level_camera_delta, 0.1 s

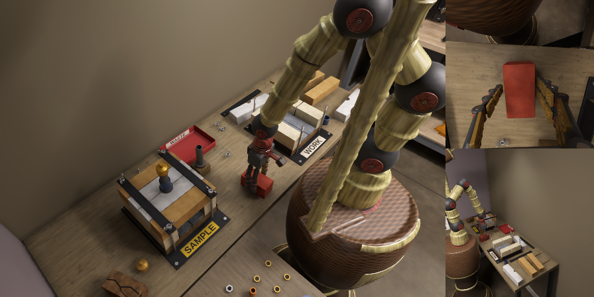R 132 930 686, 0 100 0, -62 0 -78, 73. Base. Camera 981, 0 74 67, 100 0 0

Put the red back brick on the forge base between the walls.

R500500499500500500471 B500500500
